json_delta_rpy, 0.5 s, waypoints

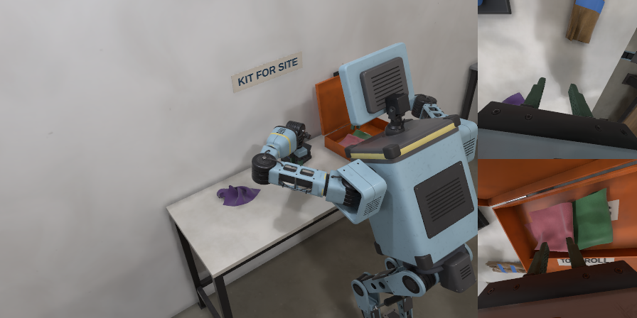R 620 -303 111, -1 24 -97, 5 -97 -24, 34. L 482 199 148, 1 1 -100, -100 0 -1, 45. Base. Camera -703 1016 1213, 75 -34 -56, -48 -87 -13

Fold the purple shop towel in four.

{"right": {"position": {"x": 0.3, "y": 5.7, "z": 11.6}, "rotation": {"roll": -4.9, "pitch": -0.3, "yaw": 0.0}}, "left": {"position": {"x": 0.1, "y": 0.1, "z": 0.0}}, "base": {"forward": 0.0, "left": 0.1, "turn_left": 0.0}}
